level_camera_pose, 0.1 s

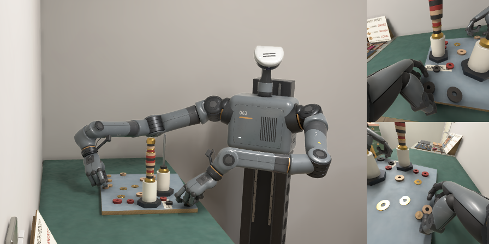R -286 619 1876, 42 90 7, 2 7 -100, 22, tips 17 20 108, 26 73 109, 6 44 74, -13 40 66. L 44 618 1717, -22 90 37, 78 -7 62, 28, tips 17 -16 108, 27 -77 109, 6 -44 75, -13 -40 67. Camera 648, 1 18 98, 100 -4 0
R429655719542590507502507400022t500500500i500500500m500500500r500500500 L511655679478590537578493562028t500500500i500500500m500500500r500500500

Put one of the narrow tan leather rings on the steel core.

R429656719542590507502507400018t500505500i500495500 Lt500501500
